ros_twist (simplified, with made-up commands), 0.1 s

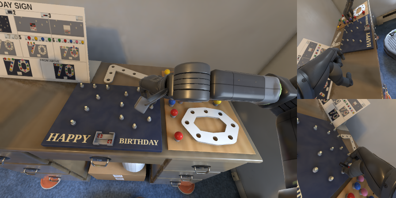R 496 -113 72, 13 0 -99, 94 33 12, 2, tips 15 34 125, 16 57 125, 7 45 63, -10 43 56, -22 42 51. L 546 337 154, 0 -1 -100, -25 97 0, 31, tips 16 -15 107, 16 -79 107, 6 -44 74, -10 -40 66, -22 -39 59. Base. Head -15 33. Camera 225 -23 409, 62 -22 -75, -25 -97 8

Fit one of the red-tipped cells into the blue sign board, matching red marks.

right_twist: {linear: {x: -0.136, y: 0.229, z: -0.002}, angular: {x: 0.07, y: -0.14, z: -0.82}}
right_gripper: {position: 0.000}
right_thumb: {thumb_x: 0.000, thumb_y: 0.000, thumb_z: 0.000}
right_index: {index_x: 0.000, index_y: 0.000, index_z: 0.000}
right_middle: {middle_x: 0.000, middle_y: 0.000, middle_z: 0.000}
right_ring: {ring_x: 0.000, ring_y: 0.000, ring_z: 0.000}
right_little: {little_x: 0.000, little_y: 0.000, little_z: 0.000}
left_twist: {linear: {x: 0.001, y: 0.004, z: -0.002}, angular: {x: 0.00, y: 0.00, z: 0.00}}
left_gripper: {position: 0.031}
left_thumb: {thumb_x: 0.000, thumb_y: 0.000, thumb_z: 0.000}
left_index: {index_x: 0.000, index_y: 0.000, index_z: 0.000}
left_middle: {middle_x: 0.000, middle_y: 0.000, middle_z: 0.000}
left_ring: {ring_x: 0.000, ring_y: 0.000, ring_z: 0.000}
left_little: {little_x: 0.000, little_y: 0.000, little_z: 0.000}
cmd_vel: {linear: {x: 0.000, y: 0.000}, angular: {z: 0.00}}
head: {pan: 0.00, tilt: 0.00}
